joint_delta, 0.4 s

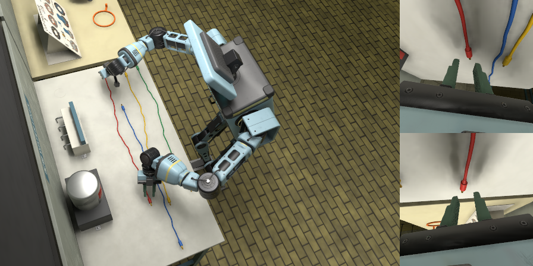R joints 77 56 -58 91 -145 96 -82, 556 -501 54, 20 -55 -81, 94 33 1, 29. L joints 106 31 -98 90 -123 101 -50, 568 266 57, 21 53 -82, -94 35 -1, 29. Torso joints 440. Base. Camera 773 802 1725, -30 -40 -87, -91 40 13

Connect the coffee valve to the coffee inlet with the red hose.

R473496490472487455508500 L470501484474473459497500 B500500500
